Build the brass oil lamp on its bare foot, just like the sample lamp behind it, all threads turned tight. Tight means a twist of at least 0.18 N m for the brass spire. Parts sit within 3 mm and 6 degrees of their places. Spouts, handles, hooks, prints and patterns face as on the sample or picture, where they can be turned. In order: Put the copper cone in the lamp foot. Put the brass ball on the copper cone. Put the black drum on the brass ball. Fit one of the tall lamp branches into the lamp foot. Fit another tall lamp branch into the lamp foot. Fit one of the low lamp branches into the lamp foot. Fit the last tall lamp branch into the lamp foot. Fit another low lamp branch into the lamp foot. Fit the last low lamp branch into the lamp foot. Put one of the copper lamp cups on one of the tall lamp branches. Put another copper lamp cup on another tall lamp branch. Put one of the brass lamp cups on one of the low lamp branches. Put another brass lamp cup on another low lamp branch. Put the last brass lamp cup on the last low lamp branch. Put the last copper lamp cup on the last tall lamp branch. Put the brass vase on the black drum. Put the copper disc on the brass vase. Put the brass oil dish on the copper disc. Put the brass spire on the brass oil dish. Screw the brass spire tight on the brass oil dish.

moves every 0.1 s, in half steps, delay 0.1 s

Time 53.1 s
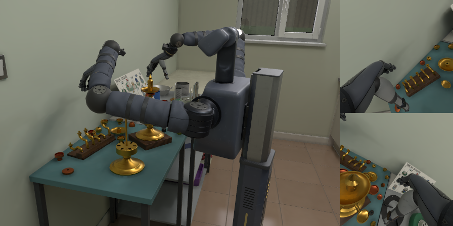C519 R485582631500600500411500546096t515488623i521606624m504606625r487607622l472604602e587529632 L418586565500600500589500454096t515512623i521394624m504394625r487393622l472396602e443572480

hold
R500496500 L500496500
R500490500e500490500 L500490500e500490500
R500480500e500478500 L500480500e500480500
R500470500e500468500 L502470498e500470498
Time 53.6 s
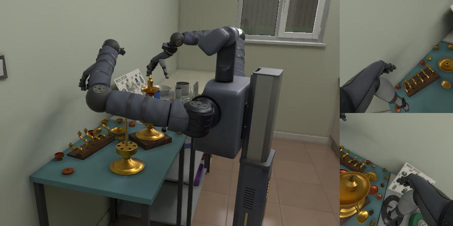C519 R485579631500600500411500546096t515488623i521606624m504606625r487607622l472604602e587527632 L418583566500600500589500454096t515512623i521394624m504394625r487393622l472396602e443570481

R502462498e500462500 L502460498e500462500
R500452498e500458500 L500452500e500454502
R500448500e500456498 L500448500e502452502
R500454500e500458498 L500454500e500456502
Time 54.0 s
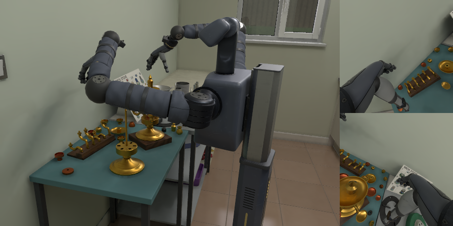C519 R485570631500600500411500546096t515488623i521606624m504606625r487607622l472604602e587518631 L418574565500600500589500454096t515512623i521394624m504394625r487393622l472396602e443560481

R500458500e500460500 L500458500e500460500
R500460500e500460500 L500460500e500460500
R500458500e500460500 L500458500e500460500
R502460500e500460500 L500460500e500460500
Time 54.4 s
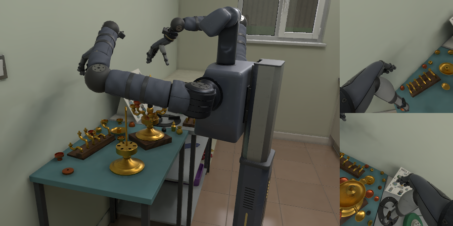C519 R485560631500600500411500546096t515488623i521606624m504606625r487607622l472604602e587509631 L418564565500600500589500454096t515512623i521394624m504394625r487393622l472396602e443552481

R502460500e500460500 L500460500e500460500
R500460500e500460500 L500460500e500460500
R500462500e500460500 L500462500e500462500
R500460500e500460500 L500460500e500460500
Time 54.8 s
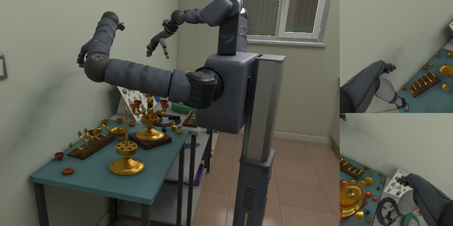C519 R485551631500600500411500546096t515488623i521606624m504606625r487607622l472604602e587501631 L418556565500600500589500454096t515512623i521394624m504394625r487393622l472396602e443543481

R500460500e500460500 L500460500e500460500
R500462498e500460500 L502460500e500460500
R500462498e500460500 L502462500e500462500
R500458500e500460500 L500460498e500460500
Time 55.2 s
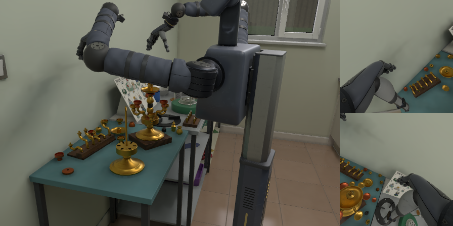C519 R485544631500600500411500546096t515488623i521606624m504606625r487607622l472604602e587492631 L418548566500600500589500454096t515512623i521394624m504394625r487393622l472396602e443534481

R500458500e500460500 L500460498e500460500
R500460500e500460502 L500460500e500460500
R500462500e500458502 L500460500e500460500
R500458500e500456500 L500456500e500456500
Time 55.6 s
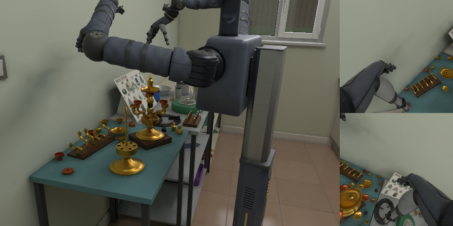C519 R485534631500600500411500546096t515488623i521606624m504606625r487607622l472604602e587483632 L418538565500600500589500454096t515512623i521394624m504394625r487393622l472396602e443526481

R500456500e500458500 L500456500e500456500
R500458500e500458500 L500458500e500458500
R502466498e500460502 L500466500e500462498
R502476498e500464502 L500476500e498470496
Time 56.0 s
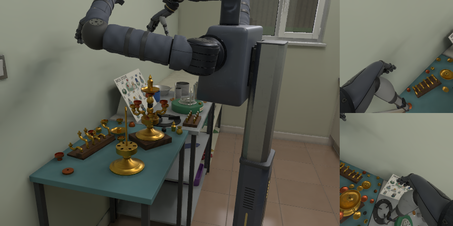C519 R485526631500600500411500546096t515488623i521606624m504606625r487607622l472604602e587474632 L418530566500600500589500454096t515512623i521394624m504394625r487393622l472396602e443517481

R500486500e500480502 L500486498e498482498
hold
L500500500
hold
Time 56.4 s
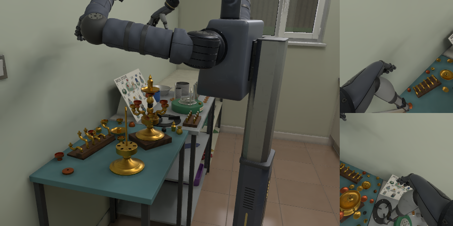C519 R485525631500600500411500546096t515488623i521606624m504606625r487607622l472604602e587472632 L418529565500600500589500454096t515512623i521394624m504394625r487393622l472396602e443515480

hold
hold
R502498500
R506496506
R516494518498502500500
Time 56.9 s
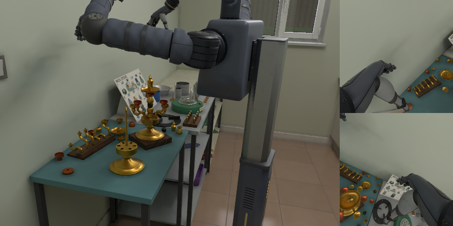C519 R486524632500600500411500546096t515488623i521606624m504606625r487607622l472604602e588472632 L418529565500600500589500454096t515512623i521394624m504394625r487393622l472396602e443515480

R530490534496504502500
R543486546494506502500
R555488553492506502500
R563494557488504502500
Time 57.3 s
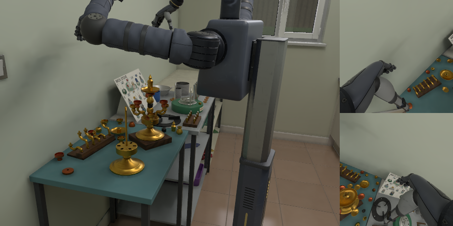C519 R496522642498600494413501549096t515488623i521606624m504606625r487607622l472604602e597479636 L418529565500600500589500454096t515512623i521394624m504394625r487393622l472396602e443515480

R567502555484500502500e560570525
R567512551482496502500e556582525
R566524541480490502500e550594525
R558534529478484502500
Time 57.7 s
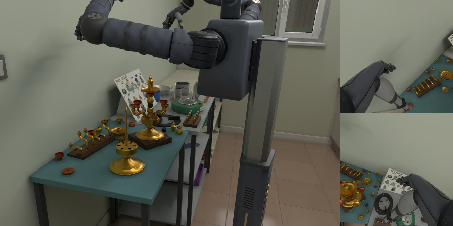C519 R510526651497598480411506544096t515488623i521606624m504606625r487607622l472604602e609498641 L418529565500600500589500454096t515512623i521394624m504394625r487393622l472396602e443515480

R544540514476478504500
R530544502476472506500e504608524
R518544492478468506500e492598520
R506540482482464508500e478592518
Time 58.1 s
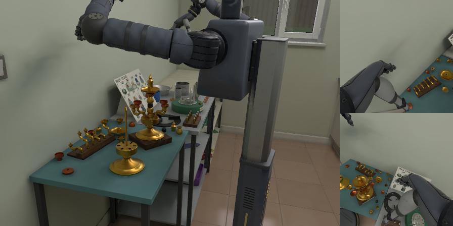C519 R516535650498593463403507523096t515488623i521606624m504606625r487607622l472604602e610521647 L418529566500600500589500454096t515512623i521394624m504394625r487393622l472396602e443515480

R498536474484464508500e468584516
R492530472486466508500e464572512
R490522474490468508500e462556510
R490516476494474506500e468546506
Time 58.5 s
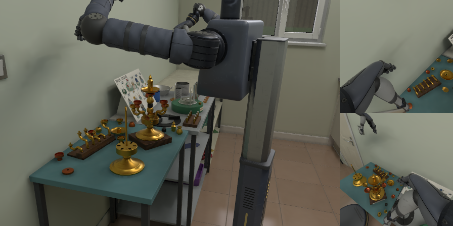C519 R514540645502589455400503500096t515488623i521606624m504606625r487607622l472604602e603537650 L418529566500600500589500454096t515512623i521394624m504394625r487393622l472396602e443515480

R490510482496482506500
R494504488496488504500
hold
R500500498
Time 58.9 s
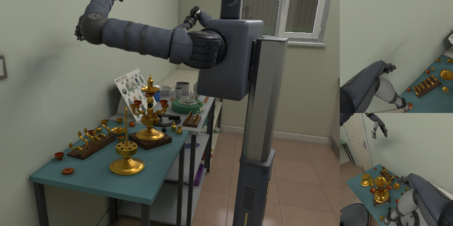C519 R513541642504588453400500491096t515488623i521606624m504606625r487607622l472604602e599542650 L418529565500600500589500454096t515512623i521394624m504394625r487393622l472396602e443515480

hold
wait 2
B500500503
B500500507
B500500514
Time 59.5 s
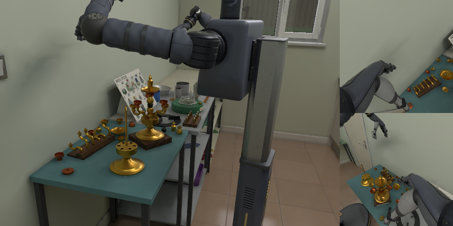C519 R512541642505588453401500490096t515488623i521606624m504606625r487607622l472604602e598542650 L418529564500600500589500455096t515512623i521394624m504394625r487393622l472396602e443515479

B500500520
L498500496 B500500526
B500500532
R498500498 B500500537
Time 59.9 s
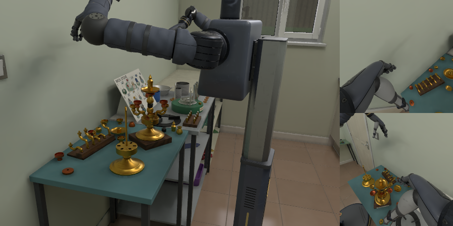C519 R504541639507588453401500484096t515488623i521606624m504606625r487607622l472604602e588542652 L415529555500600500592500460096t515512623i521394624m504394625r487393622l472396602e446515470

B500500542
B500500547
L500500498 B500500553
B500500557
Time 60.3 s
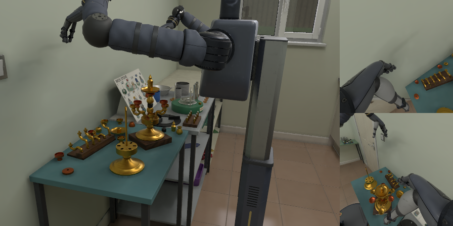C519 R488542630514588455404500471096t515488623i521606624m504606625r487607622l472604602e568542654 L411529535500600500596500473096t515512623i521394624m504394625r487393622l472396602e453515454

R498498498 L500500496 B500500561
B500500565
L500498498 B500500569
B500500573
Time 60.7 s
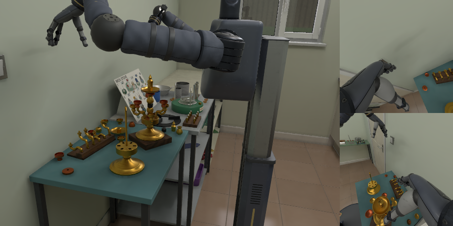C519 R468541613522588458411500454096t515488623i521606624m504606625r487607622l472604602e541542652 L410529506500600500600500491096t515512623i521394624m504394625r487393622l472396602e467515434

B500500576
L502500498 B500500578
B500500581
R502498498 B500500583
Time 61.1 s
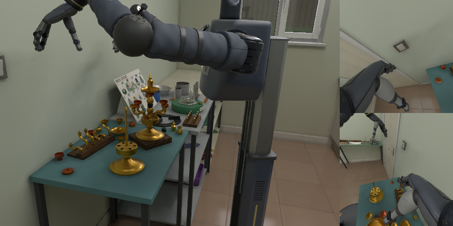C519 R446541585532588465426500432096t515488623i521606624m504606625r487607622l472604602e509542643 L417529466500600500599500517096t515512623i521394624m504394625r487393622l472396602e488515413

B500500585
R502500498 B500500586
B500500587
B500500587
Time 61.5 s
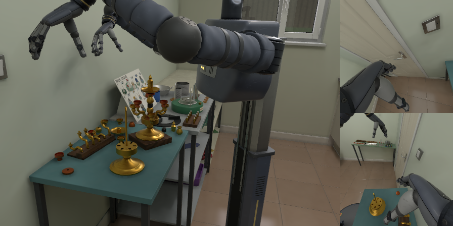C519 R432542552540588474446500416096t515488623i521606624m504606625r487607622l472604602e479542624 L434529430500600500591500542096t515512623i521394624m504394625r487393622l472396602e516515397

B500500587
B500500586
B500500586
B500500584
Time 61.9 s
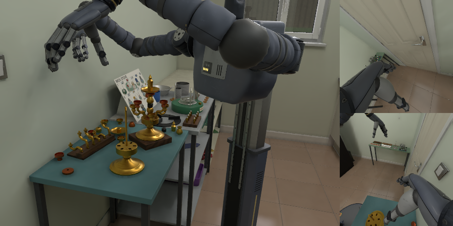C519 R427542521545588484466500406096t515488623i521606624m504606625r487607622l472604602e453542598 L457529403500600500579500561096t515512623i521394624m504394625r487393622l472396602e548515388

B500500583
B500500580
B500500578
B500500575
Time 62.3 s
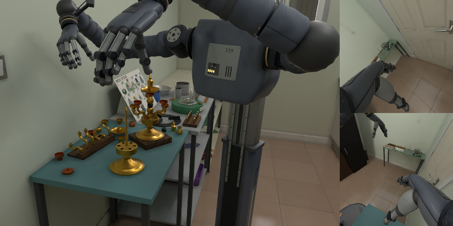C519 R429542487547588495490500400096t515488623i521606624m504606625r487607622l472604602e436542569 L487529379500600500562500579096t515512623i521394624m504394625r487393622l472396602e579515388

B500500572
B500500568
B500500564
B500500560
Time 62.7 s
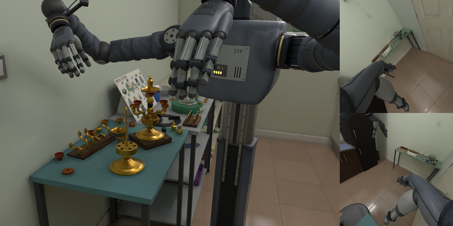C519 R438541459547588505511500401096t515488623i521606624m504606625r487607622l472604602e428542541 L517529366500600500544500590096t515512623i521394624m504394625r487393622l472396602e605515393

B500500556
B500500551
B500500546
R498500502 L498498500 B500500540
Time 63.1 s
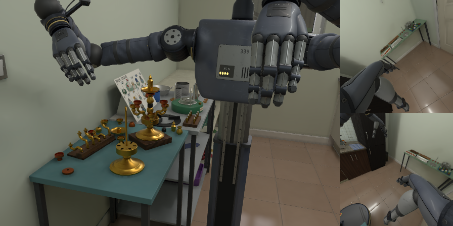C519 R449541439545588513527500404096t515488623i521606624m504606625r487607622l472604602e425542520 L542529360500600500529500596096t515512623i521394624m504394625r487393622l472396602e623515401

B500500535
L498500502 B500500529
L498500502 B500500524
R500498502 B500500518
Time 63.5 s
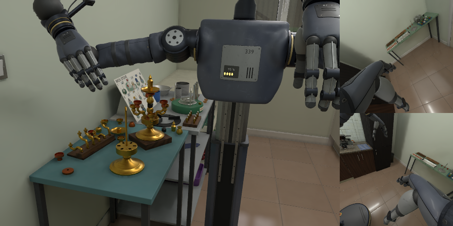C519 R457542427544588518538500407096t515488623i521606624m504606625r487607622l472604602e425542507 L559529359500600500518500598096t515512623i521394624m504394625r487393622l472396602e633515407

R498498504 L498500500 B500500512
B500500506
B495500502
B484500500
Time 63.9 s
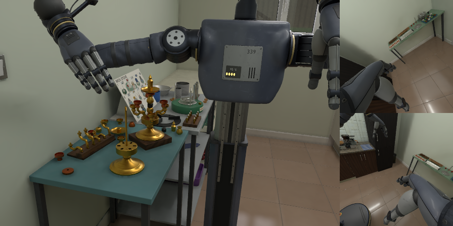C519 R459541425543588519540500408096t515488623i521606624m504606625r487607622l472604602e426542505 L562529359500600500516500599096t515512623i521394624m504394625r487393622l472396602e635515409

B469500499
R504496512 B456500499
L504490520 B446500499
B443500500
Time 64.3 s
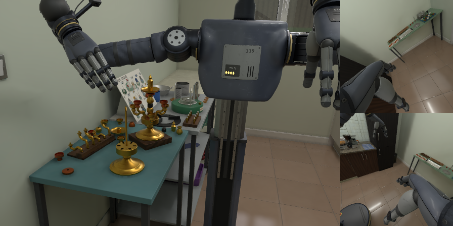C519 R462542442544588519540500408096t515488623i521606624m504606625r487607622l472604602e428542522 L564530375500600501516499599096t515512623i521394624m504394625r487393622l472396602e638515426

B445500500
B453500500
B465500500
B480500500
